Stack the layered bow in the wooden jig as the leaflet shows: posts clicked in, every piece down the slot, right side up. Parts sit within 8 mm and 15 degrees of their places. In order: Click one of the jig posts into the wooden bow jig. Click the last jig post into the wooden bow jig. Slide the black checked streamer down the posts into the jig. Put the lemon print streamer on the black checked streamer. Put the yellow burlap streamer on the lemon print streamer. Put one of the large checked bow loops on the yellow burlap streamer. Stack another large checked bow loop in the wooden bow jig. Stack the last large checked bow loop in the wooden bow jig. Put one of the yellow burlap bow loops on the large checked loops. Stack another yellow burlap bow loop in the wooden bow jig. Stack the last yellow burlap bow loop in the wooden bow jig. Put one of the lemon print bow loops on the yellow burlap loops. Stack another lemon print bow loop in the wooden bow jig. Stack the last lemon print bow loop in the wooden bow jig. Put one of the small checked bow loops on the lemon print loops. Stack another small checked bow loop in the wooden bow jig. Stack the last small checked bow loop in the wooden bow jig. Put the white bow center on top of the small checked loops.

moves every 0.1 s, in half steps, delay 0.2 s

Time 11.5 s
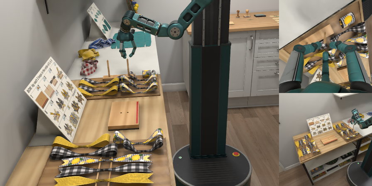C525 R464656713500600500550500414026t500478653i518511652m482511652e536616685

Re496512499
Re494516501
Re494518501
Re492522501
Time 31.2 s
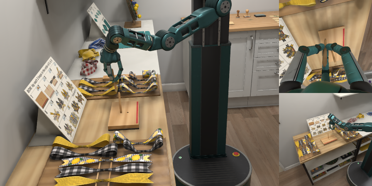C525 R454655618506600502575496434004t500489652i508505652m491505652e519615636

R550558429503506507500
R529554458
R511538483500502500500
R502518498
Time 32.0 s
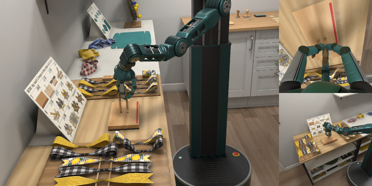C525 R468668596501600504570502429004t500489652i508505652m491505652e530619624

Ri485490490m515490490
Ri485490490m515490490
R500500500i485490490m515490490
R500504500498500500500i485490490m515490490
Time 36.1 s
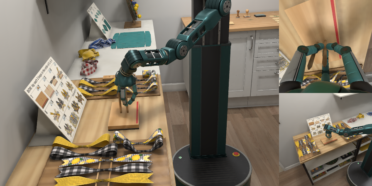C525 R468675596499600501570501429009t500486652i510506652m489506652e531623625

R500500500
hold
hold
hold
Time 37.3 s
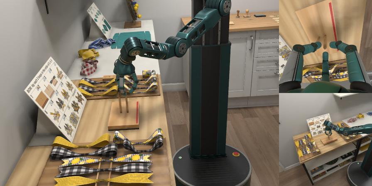C525 R468660596499600501570501429027t500478652i519511652m481511652e530620624

R500500500
hold
hold
B504500500
B512500500
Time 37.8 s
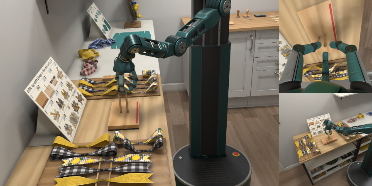C525 R468658596499600501570501429027t500478652i519511652m481511652e529619624

B522500500
B531500499
B539500499
B546500499
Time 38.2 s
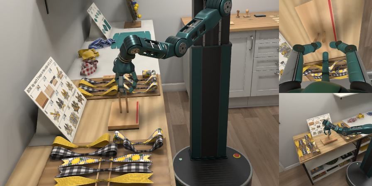C525 R468658590499600501570501429027t500478652i519511652m481511652e529619619

B553500499
B558500499
B564500499
B568500499
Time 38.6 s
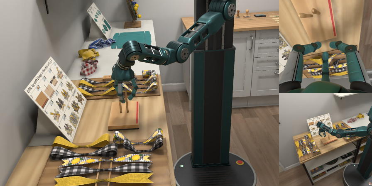C525 R468658570499600501570501429027t500478652i519511652m481511652e529619600

B570500499
B571500499
B572500499
B571500499
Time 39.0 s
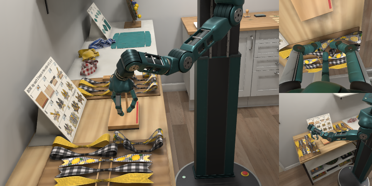C525 R467659541499600501570501429027t500478652i519511652m481511652e529619572

B568500499
B565500499
B562500499
B556500499
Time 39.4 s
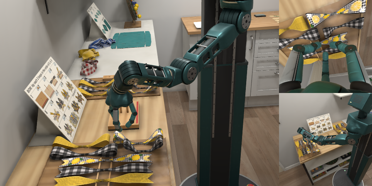C525 R467659511499600501570501428027t500478652i519511652m481511652e529619543

B549500499
B542500500
B534500500
B525500500
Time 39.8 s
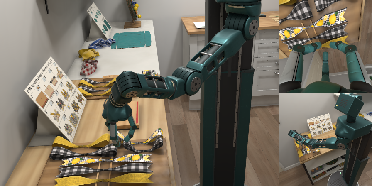C525 R467659488499600501570501428027t500478652i519511652m481511652e529619519

B517500500
hold
hold
hold
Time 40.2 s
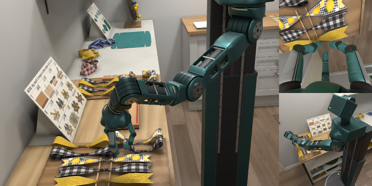C525 R467659479499600501570501428027t500478652i519511652m481511652e529619507

hold
hold
hold
R494508499500490502500
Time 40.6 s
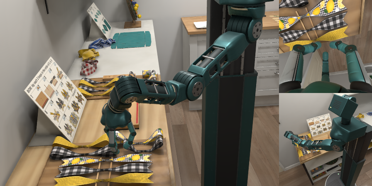C525 R467658480499600501570501428027t500478652i519511652m481511652e529619507

R487516506499478506500t500502500i499499500m502499500
R478526513500462512500i496498499m503498499
R471534518501446520500t500501500i499499500m501499500
R468536525506438527500t500502499i496498498m503498498
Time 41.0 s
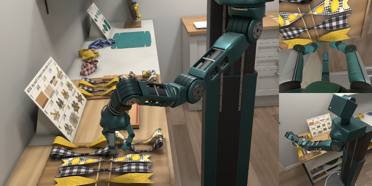C525 R465661480496600501577503436026t500479652i519511652m481511652e529621508

R469532532511438532500t500500501i501500501m500500501
R474534534514442537500
R480536535514450537500t500499501i502501501
R488524526511466530500
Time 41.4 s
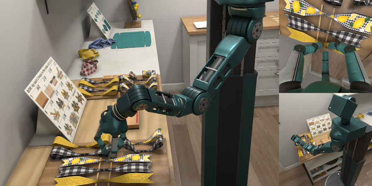C525 R457668485476597500594523476022t500480652i516509652m483510652e536638516

R494508515507478519500
R497500506502490510500
hold
hold
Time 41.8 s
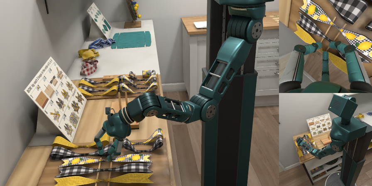C525 R455671490458591500591542500024t500479653i518510652m483510653e544651525

hold
R500512500
R500526500
R500548500502502500500
R500560500
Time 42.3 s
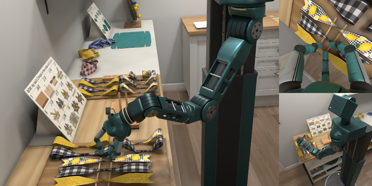C525 R454672490458591500591542500024t500479653i518510652m483510653e545652526

R502554500
R502538500t500503500i498499500m503498500
R500522500t500506500i496498500m505497500
R500512500
